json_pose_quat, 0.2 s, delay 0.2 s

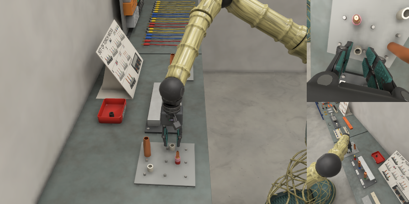R 738 -25 64, 0 1 -100, 99 -16 0, 36. Base. Camera 825 869 879, -2 -82 -58, -100 6 -5
{"arm": {"position": [0.738, -0.025, 0.064], "rotation": [0.001, -0.760, -0.650, -0.004], "gripper": 0.036}, "base": [0.000, 0.000, 0.000]}

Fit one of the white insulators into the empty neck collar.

{"arm": {"position": [0.739, -0.025, 0.039]}}
